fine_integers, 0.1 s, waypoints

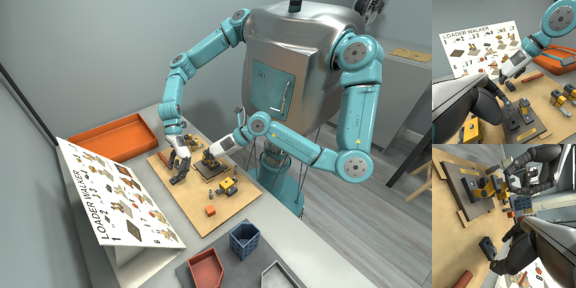R 561 -32 859, 49 5 -87, -11 99 0, 32, tips 15 15 124, 15 79 126, 6 44 74. L 431 24 903, 1 -51 -86, -100 0 0, 8, tips 15 -30 124, 16 -62 125, 7 -45 62. Base. Camera 736 489 1465, -42 -61 -67, -80 60 -4
56142,-3241,85866,-1464,26188,337,3172,1480,1454,12419,1512,7875,12555,643,4377,7411,43090,2350,90276,19236,-19183,5330,811,1548,-3027,12400,1584,-6182,12504,662,-4494,6225,0,0,0

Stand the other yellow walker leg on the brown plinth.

56152,-3257,85953,-1464,26187,337,3136,1485,1448,12420,1533,7836,12548,643,4392,7354,43093,2325,89558,19290,-19294,5251,0,1661,-4440,11988,1743,-4940,12122,662,-4497,6216,3,8,-2
